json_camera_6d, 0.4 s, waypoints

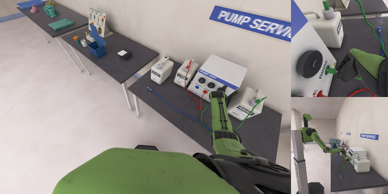R 547 26 793, 12 -18 98, 68 73 5, 0, tips 14 37 123, 17 55 125, 6 44 68, -10 40 60. Base. Head 4 58. Camera 777, 0 -53 -85
{"arm": {"position": [0.547, 0.026, 0.793], "rotation": [0.724, -0.655, -0.214, 0.678, 0.733, 0.054], "gripper": 0.000, "thumb": [0.014, 0.037, 0.123], "index": [0.017, 0.055, 0.125], "middle": [0.006, 0.044, 0.068], "ring": [-0.010, 0.040, 0.060]}, "base": [0.000, 0.000, 0.000], "head": [0.071, 1.011]}

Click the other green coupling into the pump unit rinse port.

{"arm": {"position": [0.548, 0.024, 0.792], "rotation": [0.723, -0.657, -0.214, 0.680, 0.731, 0.054], "gripper": 0.000, "thumb": [0.016, 0.043, 0.122], "index": [0.018, 0.049, 0.123], "middle": [0.006, 0.044, 0.064], "ring": [-0.010, 0.041, 0.057]}, "base": [0.000, 0.000, 0.000], "head": [0.071, 1.011]}
